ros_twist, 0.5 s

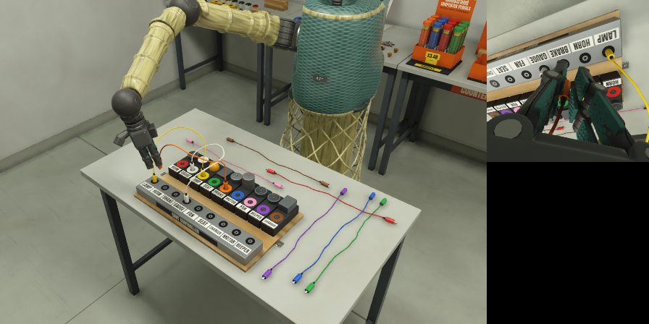R 919 -360 214, -14 14 -98, -77 -63 2, 14. Base. Camera 1792 376 1034, -72 -34 -60, -41 91 -1

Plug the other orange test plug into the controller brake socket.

twist: {linear: {x: -0.033, y: 0.046, z: -0.192}, angular: {x: 0.14, y: 0.14, z: 0.14}}
gripper: {position: 0.000}
cmd_vel: {linear: {x: 0.000, y: 0.000}, angular: {z: 0.000}}
